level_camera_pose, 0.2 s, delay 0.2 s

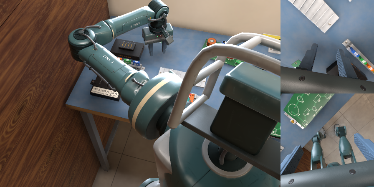R 421 747 415, 0 100 0, 66 0 -75, 110. L 39 881 822, 0 100 0, -97 0 -24, 42. Base. Camera 1827, -3 82 57, 100 4 0
R605687354500600500566500425110 L510720455500600500403500476042 B500500500

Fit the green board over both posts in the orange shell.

L512721473500600501421500561042
